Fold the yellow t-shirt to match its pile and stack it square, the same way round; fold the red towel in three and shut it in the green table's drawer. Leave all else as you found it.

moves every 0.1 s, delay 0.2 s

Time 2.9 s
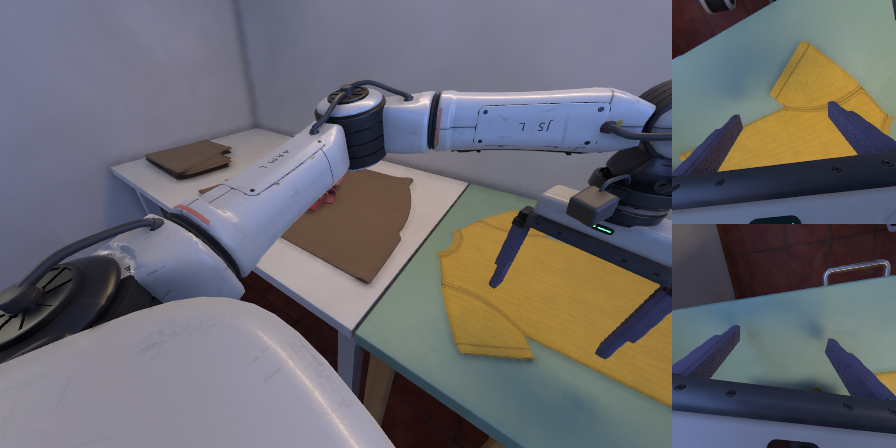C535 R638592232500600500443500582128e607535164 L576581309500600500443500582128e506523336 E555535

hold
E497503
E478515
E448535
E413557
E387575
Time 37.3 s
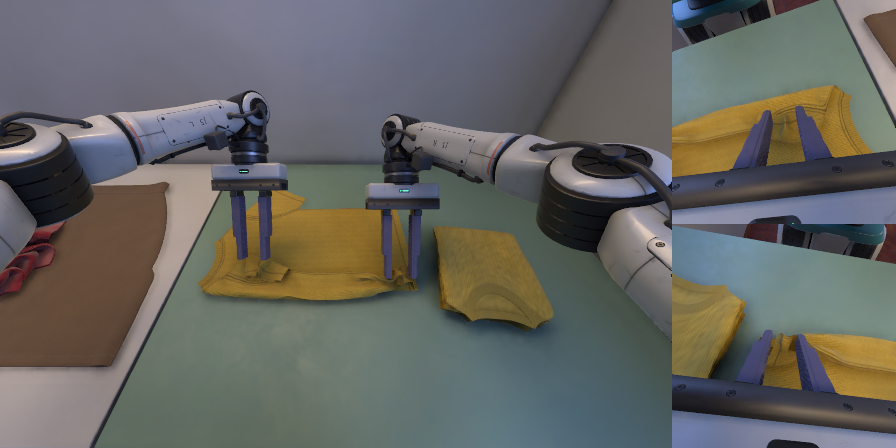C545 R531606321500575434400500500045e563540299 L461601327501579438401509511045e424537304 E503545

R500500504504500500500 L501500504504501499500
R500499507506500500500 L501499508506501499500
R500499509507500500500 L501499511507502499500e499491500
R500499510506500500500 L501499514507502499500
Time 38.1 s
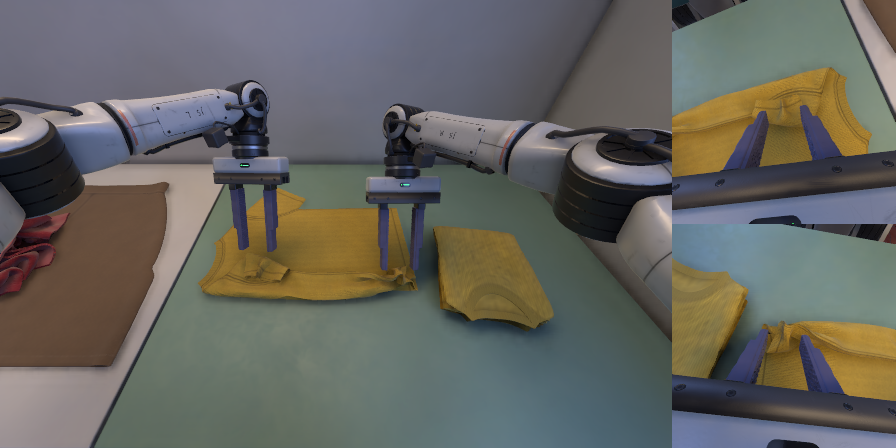C545 R531606326500583444400500500048e566536299 L462600334500586449402509516048e424533304 E503545

R500497512509500500500e509485498 L501498514509502499500
R500495511510500500500 L501496513509502500500
R500494511510500500500 L501495513509503500500
R501492512510500500500 L502494513509503499500
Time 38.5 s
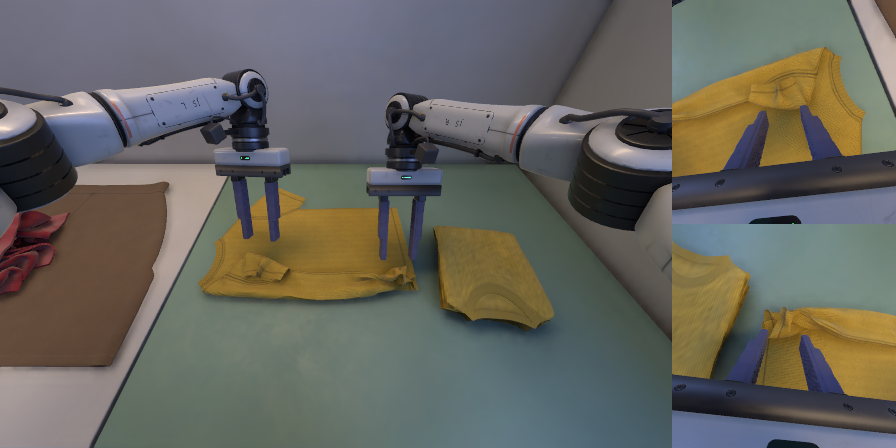C545 R531605332500589453400500500048e568531299 L463600341501592460403509520048e423531304 E503545

R500491513510500500500 L501492514510502499500
R500490513510500500500 L501490514510502499500
R501489512510500500500 L501490513509503499500
R501487512510500501500 L502489513509503499500
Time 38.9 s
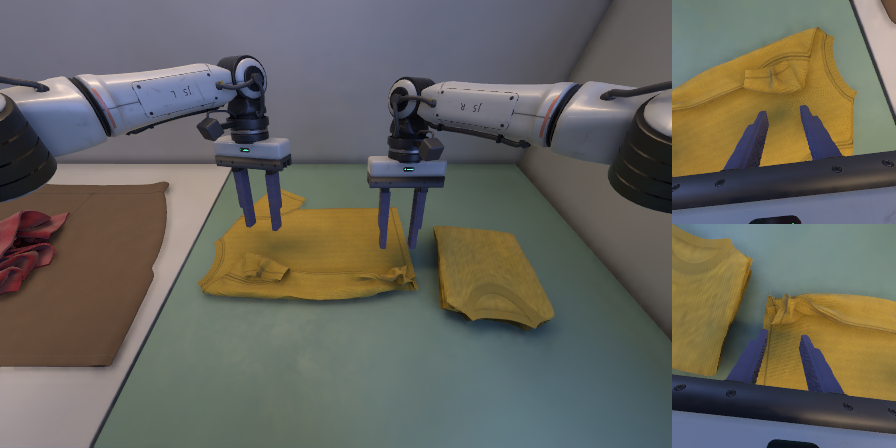C545 R531601337500595468400500500048e573525298 L463597347500597474403507525048e420527303 E503545

R501487513510500500500 L502488514510502499500
R500490510507500500500 L501491510508502500500
R500495505 L500496505
hold
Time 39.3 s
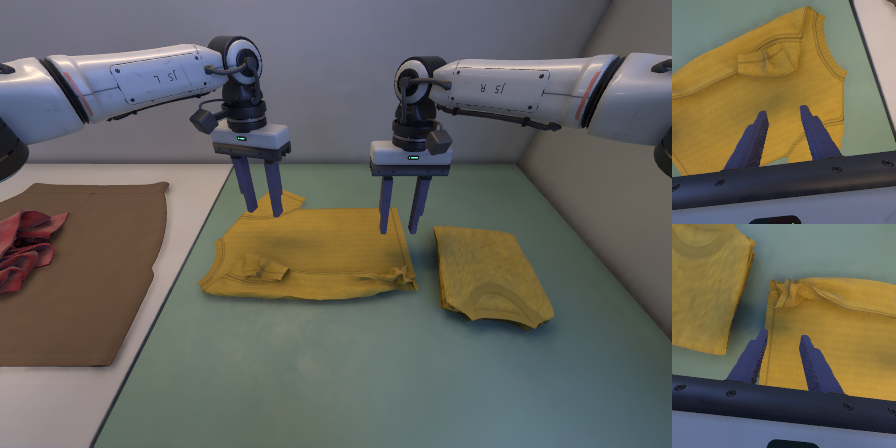C545 R532596343500599483400500500048e578519296 L464592353501599488405504530048e417524302 E503545

R500500500500500500500 L500500500
hold
hold
R500501487499500500496 L500501487499499500500
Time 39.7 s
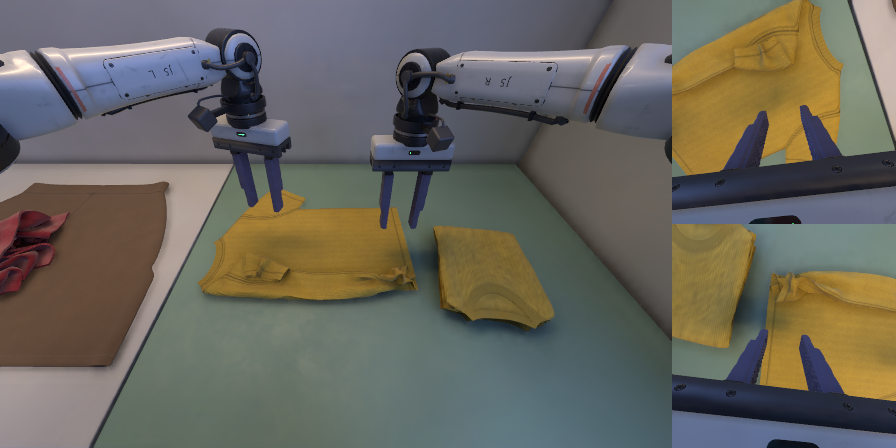C545 R532594344500599485400500500048e578518295 L464591354500600491405503531048e417523301 E503545

R500501475498500500491 L499502474497498500497e483496493
R500500472497500500500 L499503470497497500500e483496493
R500500473497500500487 L499504472497497500500e486497494
R500501475497500500500 L499506474496497500500e488501495
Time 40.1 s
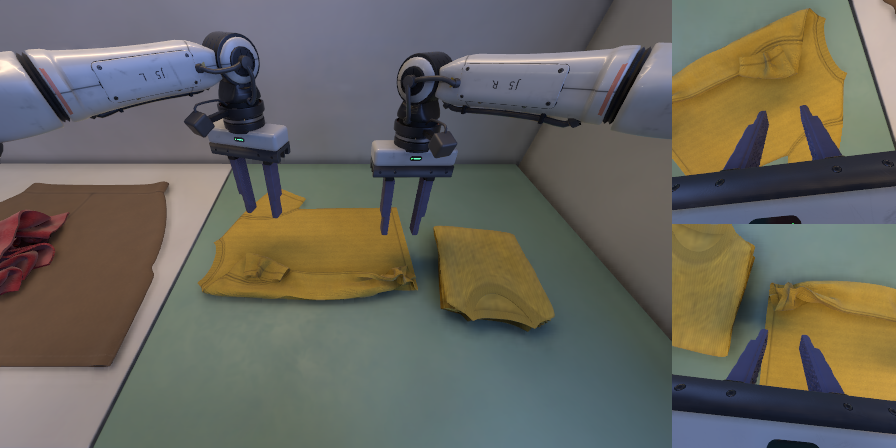C545 R532595337500599484400500500048e583517293 L464591347500599489404503529047e411522299 E503545

R500500477496500500495 L500506476496498500497
R500501478496500500500 L500507478496498500500
R500501480497500500496 L499509481496497500500
R500501482497500500500e506497497 L499510483497497501500
